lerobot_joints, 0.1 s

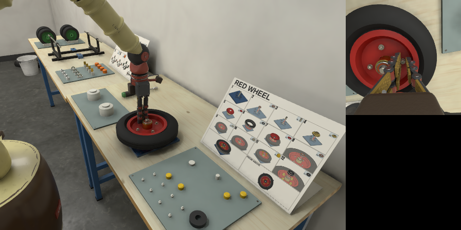R joints -32 19 27 94 0 40 -162, 510 306 68, 0 0 -100, -25 97 0, 12. Torso joints 235. Base. Camera 461 -579 612, 18 84 -52, 98 -19 3
{"j1.pos": -32.5, "j2.pos": 19.0, "j3.pos": 26.8, "j4.pos": 93.7, "j5.pos": 0.0, "j6.pos": 40.2, "j7.pos": -162.0, "grip.pos": 9, "t1.pos": 235.2, "forward.pos": 0.0, "left.pos": 0.0, "turn_left.pos": 0.0}

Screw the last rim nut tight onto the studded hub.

{"j1.pos": -32.6, "j2.pos": 17.4, "j3.pos": 27.5, "j4.pos": 95.8, "j5.pos": 0.0, "j6.pos": 39.1, "j7.pos": -168.9, "grip.pos": 9, "t1.pos": 235.2, "forward.pos": 0.0, "left.pos": 0.0, "turn_left.pos": 0.0}
